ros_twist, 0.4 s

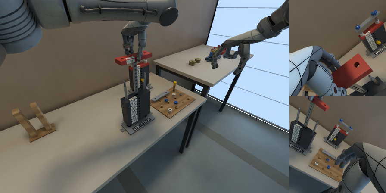R 535 -419 372, 0 0 -100, 91 42 0, 62, tips 12 12 134, 25 90 136, 7 90 136, -11 44 71. L 669 -77 400, -5 8 -100, -86 -50 0, 44, tips 14 -21 134, 26 -80 136, 8 -81 135, -11 -46 60. Base. Head -11 36. Camera 143 -20 572, 79 -15 -59, -19 -98 0

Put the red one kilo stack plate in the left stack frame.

right_twist: {linear: {x: 0.000, y: 0.000, z: 0.000}, angular: {x: 0.00, y: 0.00, z: 0.00}}
right_gripper: {position: 0.062}
right_thumb: {thumb_x: 0.000, thumb_y: 0.000, thumb_z: 0.000}
right_index: {index_x: 0.000, index_y: 0.000, index_z: 0.000}
right_middle: {middle_x: 0.000, middle_y: 0.000, middle_z: 0.000}
right_ring: {ring_x: 0.000, ring_y: 0.000, ring_z: 0.000}
left_twist: {linear: {x: 0.001, y: -0.001, z: -0.039}, angular: {x: -0.02, y: -0.01, z: 0.00}}
left_gripper: {position: 0.029}
left_thumb: {thumb_x: 0.000, thumb_y: 0.000, thumb_z: 0.000}
left_index: {index_x: 0.000, index_y: 0.000, index_z: 0.000}
left_middle: {middle_x: 0.000, middle_y: 0.000, middle_z: 0.000}
left_ring: {ring_x: 0.000, ring_y: 0.000, ring_z: 0.000}
cmd_vel: {linear: {x: 0.000, y: 0.000}, angular: {z: 0.000}}
head: {pan: 0.00, tilt: 0.00}
